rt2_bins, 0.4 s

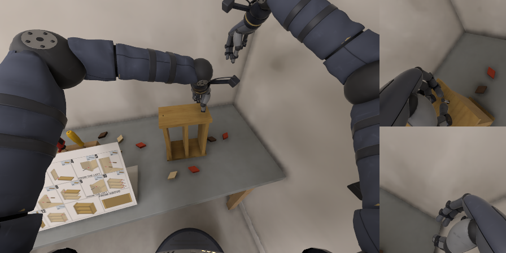R 701 -168 462, 0 0 -100, 98 18 0, 21, tips 16 29 124, 24 65 125, 6 65 125, -10 40 66, -22 39 59. L 587 -62 291, -9 0 -100, -98 17 9, 4, tips 18 -33 106, 18 -60 108, 6 -43 74, -10 -40 66, -21 -39 59. Base. Head 0 47. Camera 130 0 672, 68 0 -73, 0 -100 0

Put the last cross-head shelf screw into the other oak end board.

0 128 128 128 128 128 128 201 128 128 128 128 128 128 128 128 128 128 128 128 128 128 128 128 128 133 128 128 128 240 128 128 128 128 128 128 128 128 128 128 128 128 128 128 128 128 128 128 128 128
